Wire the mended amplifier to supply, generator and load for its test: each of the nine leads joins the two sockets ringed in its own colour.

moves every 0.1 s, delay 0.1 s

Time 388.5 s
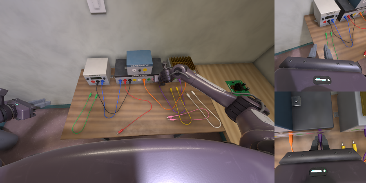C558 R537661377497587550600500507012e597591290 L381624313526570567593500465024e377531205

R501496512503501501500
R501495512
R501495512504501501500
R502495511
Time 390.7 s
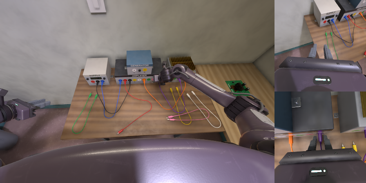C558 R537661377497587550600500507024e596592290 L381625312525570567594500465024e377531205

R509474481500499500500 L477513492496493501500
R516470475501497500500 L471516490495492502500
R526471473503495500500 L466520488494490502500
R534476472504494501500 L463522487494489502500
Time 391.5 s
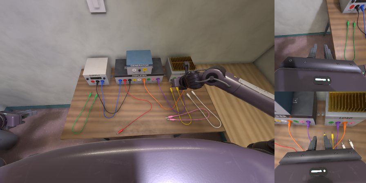C558 R560640357488582556598500521024e621574270 L353641303506581559600499490024e374534210

R542485473505492502500 L478512493496494501500
R542485473505492501500 L484509494497496501500
R542485473505492501500 L492504496499497500500
R542484474505492502500e494444471 L498501498
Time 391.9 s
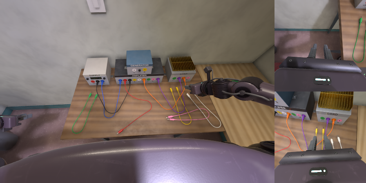C558 R578634346479577560594500533024e630546252 L344646301501584555600500499024e373536214

R543484474505492502500
R541485474505493502500 L501499500500500501500
R536487477504493502500
R531489481503494502500
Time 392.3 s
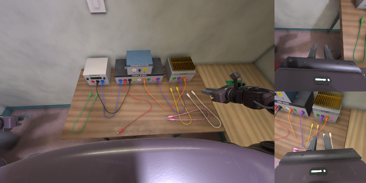C558 R596627335470572562590499544024e626524241 L344646301500584555600500499024e372536214

R524492484502496502500
R518494487502497501500 L501499499
R510496493
hold
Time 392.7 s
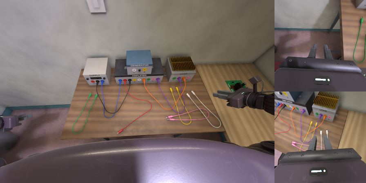C558 R605624329465570563587500549024e623517236 L344646301500584555600500499024e372536214

hold
hold
R501500499
L500499499
hold
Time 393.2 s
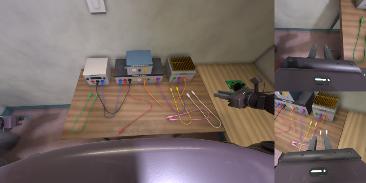C558 R606624329465570563587500549024e623517236 L344646301500584555600500499024e372536214

hold
B500499500
B501494496
B502483489
L502498500 B504470481
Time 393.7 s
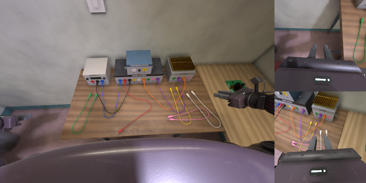C558 R606624329465570563587500549024e624517236 L344647301500584555600500499024e373536215

B505459475
R506503500 B506451470
B507445466
B507441464
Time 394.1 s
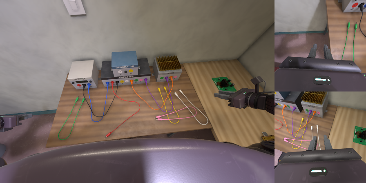C558 R607624329465570562587500549024e624518236 L345646301500584555600500499024e373536214

B507440463
B506443464
B506448467
B505455472
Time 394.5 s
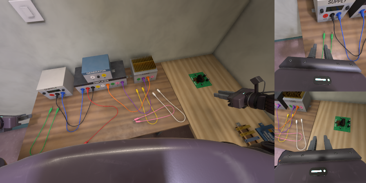C558 R605624329465570562587500549024e622517235 L343646301500584555600500499024e372536214

B504464477
B503475484
B502487492
hold
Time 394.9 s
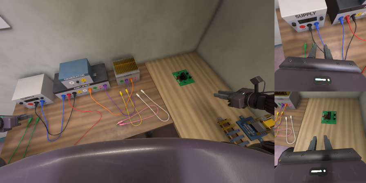C558 R605624329465570562587500549024e621517235 L343646300500584555600501499024e370536214

hold
hold
hold
hold
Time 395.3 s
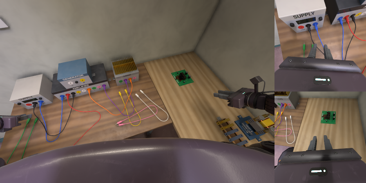C558 R606624329465570563587499549024e624517236 L344647301500584555600500499024e373536215

hold
hold
hold
hold
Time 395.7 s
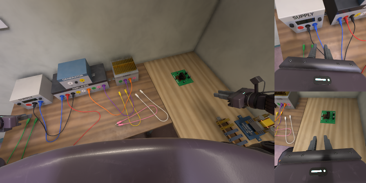C558 R605624329465570563587500549024e623517236 L343646301500584555600500499024e372536214

L491506498499498500500
L483513497498497500500
L480521497497496500500
L480528497497494500500
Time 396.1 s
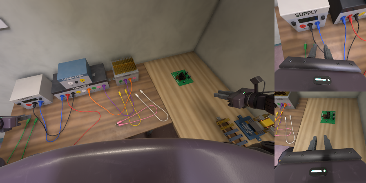C558 R605624329465570563587500549024e623517236 L340649300499585553600500502024e371538217

L486529497498495500500
L494524497
L498513498499499501500
hold
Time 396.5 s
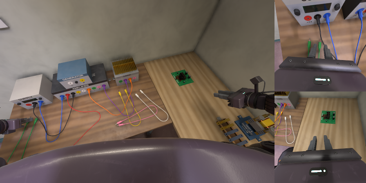C558 R606624329465570562587500549024e623517236 L334661299496586551600500508024e369545224

hold
hold
L501506502
L500514504500501499500
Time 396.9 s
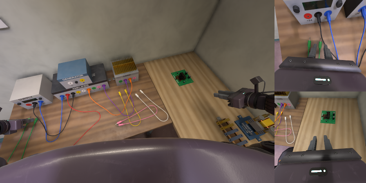C558 R606624329465570563587500549024e623517236 L333662299495587550600500508024e369545225

L500517503
L500517501500501500500
L500513501
L501509500
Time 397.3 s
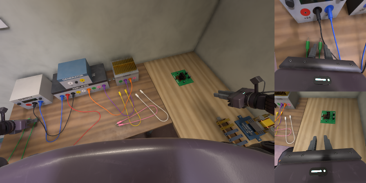C558 R606624329465570562587500549024e623517236 L333669301497587550600500507024e368550230

L501504498
L501501499
L500500499
hold
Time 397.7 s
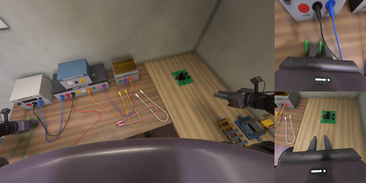C558 R606624329465570563587500549024e623517236 L333672301497587550600500507024e368552232

hold
L500499500500500500476
hold
hold
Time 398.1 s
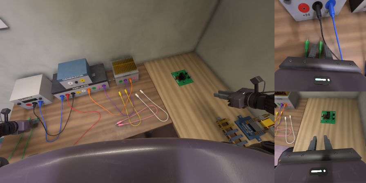C558 R606624329465570563587500549024e623517236 L333672301497587550600500507024e368552232

hold
hold
hold
L501497499
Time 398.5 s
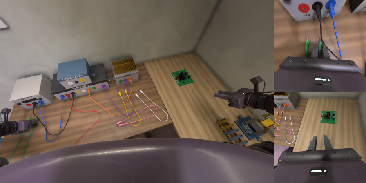C558 R606624329465570563587500549024e623517236 L333672301497587550600500507012e368552232

L501489498
L501479496
L503468494
L506459495501499500500
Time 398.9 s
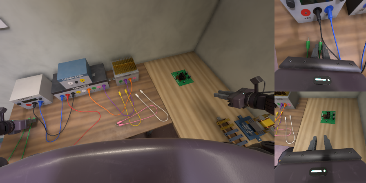C558 R606624329465570563587500549024e623517236 L334666300497587550600500507012e369549228

L515455498500498500500
L526456500500497500500
L537463500500497500500e510481473
L544470499500497500500e511485474
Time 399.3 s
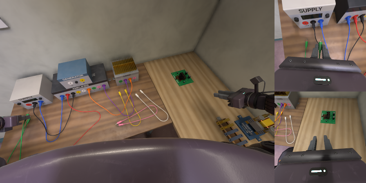C558 R606624329465570563587500549024e623517236 L342647300494587550599500511012e372537217

L547475499500496499500
L548477499500496499500
L549480501500497500500
L550484504500497500500
